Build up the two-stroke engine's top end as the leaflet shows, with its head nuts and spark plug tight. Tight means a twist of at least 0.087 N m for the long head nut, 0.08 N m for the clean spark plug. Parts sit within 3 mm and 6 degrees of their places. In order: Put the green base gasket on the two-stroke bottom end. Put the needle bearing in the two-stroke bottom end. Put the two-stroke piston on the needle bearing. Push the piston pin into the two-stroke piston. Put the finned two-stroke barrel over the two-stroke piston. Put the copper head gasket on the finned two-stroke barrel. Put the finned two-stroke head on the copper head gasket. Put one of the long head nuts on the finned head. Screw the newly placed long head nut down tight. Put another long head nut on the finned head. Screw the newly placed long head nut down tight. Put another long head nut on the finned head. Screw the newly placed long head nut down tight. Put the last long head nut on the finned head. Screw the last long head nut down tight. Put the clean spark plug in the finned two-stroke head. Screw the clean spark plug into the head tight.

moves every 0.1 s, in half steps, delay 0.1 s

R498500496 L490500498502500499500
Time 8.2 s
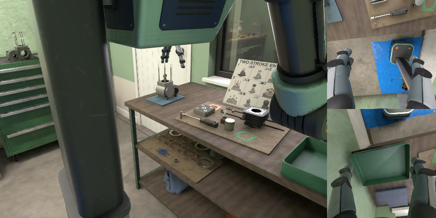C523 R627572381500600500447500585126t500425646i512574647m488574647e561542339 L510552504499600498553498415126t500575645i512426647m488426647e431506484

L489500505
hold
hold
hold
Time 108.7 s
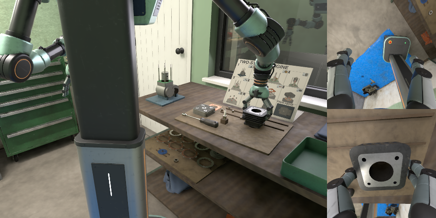C523 R612616498500600499572499431096t500443645i512555646m488555647e578518430 L398586501500600499600500491126t500575645i512426647m488426647e374538420

R490416516503478497500
R481394530502468499500
R476388539500460497500
R476392545502456496500
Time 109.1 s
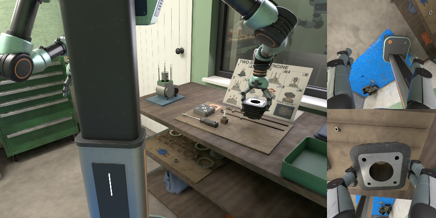C523 R609600504500600500584500445096t500443645i512555646m488555647e585508429 L398586501500600499600500491126t500575645i512426647m488426647e373537420

R477398544500456497500
R476396542502456499500
R473396539502456499500
R471396536503456497500
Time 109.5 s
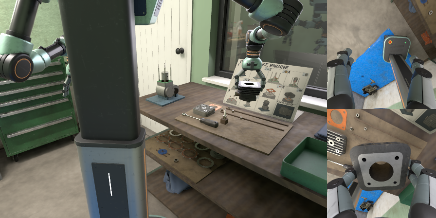C523 R603582515500600500597500476096t500443645i512555646m488555647e589502434 L398586501500600499600500491126t500575645i512426647m488426647e374537420

R466398535503458497500
R466402535503460497500
R468410530502466499500
R473422524502472499500
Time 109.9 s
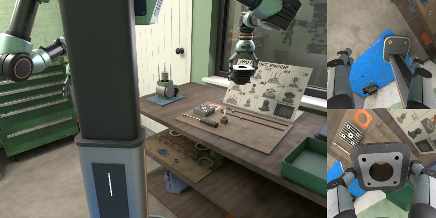C523 R595563525500600500600500507096t500443645i512555646m488555647e588503441 L398586501500600499600500491126t500575645i512426647m488426647e373537420

R479436518503478497500
R487450509503486497500
R490466501502492499500
R498478494
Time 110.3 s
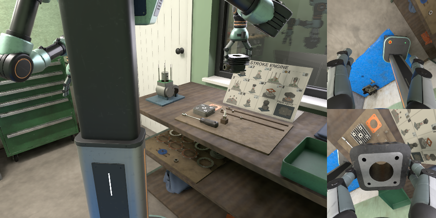C523 R591553530500600500597500522096t500443645i512555646m488555647e586506446 L398586501500600499600500491126t500575645i512426647m488426647e374537419

hold
hold
hold
R504488489 B501500503
B503502513
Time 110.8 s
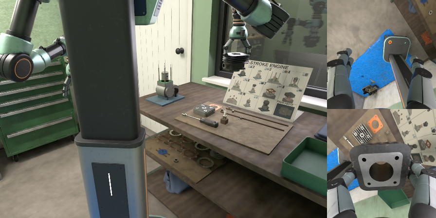C523 R590552531500600499597500523096t500443645i512555646m488555647e586507447 L398586501500600499600500491126t500575645i512426647m488426647e374537419

B507505528
B511508543
B515509555
R496488498 L478508501 B517511565
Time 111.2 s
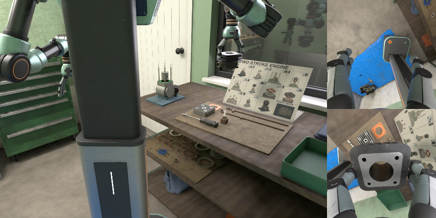C523 R579552545500600500595500532096t500443645i512555646m488555647e580507466 L390585498500600499600500501126t500575645i512426647m488426647e372537415

B519513571
R501488490 B519513573
B519513574
B517512570
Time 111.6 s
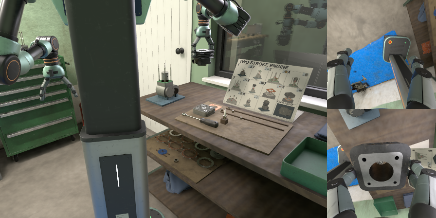C523 R545553578500600500586500551096t500443645i512555646m488555647e563507500 L371586492501600499598500521126t500575645i512426647m488426647e371537405

B516511564
B514510555
B511508544
B507505529
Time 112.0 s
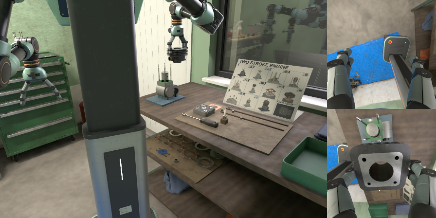C523 R514553598501600500575500566096t500443645i512555646m488555647e545508523 L357586482501600499592500539126t500575645i512426647m488426647e371537398

B503502514
R508486490 L489502488
hold
hold
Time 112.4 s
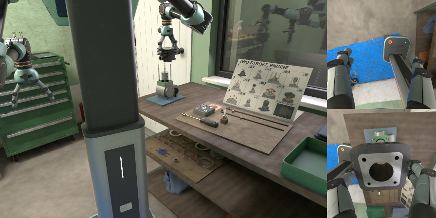C523 R506552601501600500573500568096t500443645i512555646m488555647e542508526 L354586479501600499591499542126t500575645i512426647m488426647e371537397

hold
hold
R497488495
hold
